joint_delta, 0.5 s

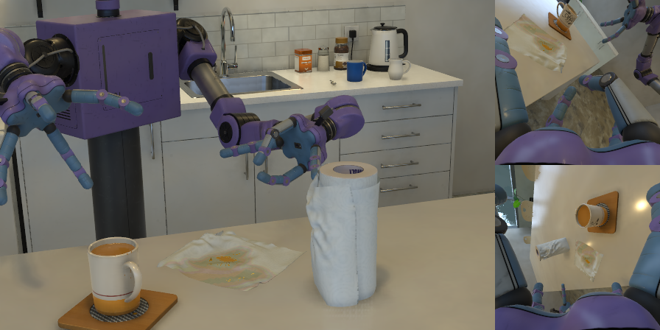R joints 28 72 99 94 -81 -114, 679 -576 1264, 79 3 -61, -52 55 -65, 195, tips 0 -137 159, 138 0 162, 0 137 162, -137 0 162. L joints 49 -12 61 105 -114 145, 700 -123 1143, -7 -97 -24, -5 -24 97, 15, tips 0 17 179, 145 0 159, 0 -18 179, -146 0 157. Camera 1782 -1286 1633, -67 69 -29, 72 69 -2

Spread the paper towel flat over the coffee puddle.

R571354525423351645500t500500500i501500500m500501499r499500500 L495531552507469554604t500553501i502500498m500440500r500500500
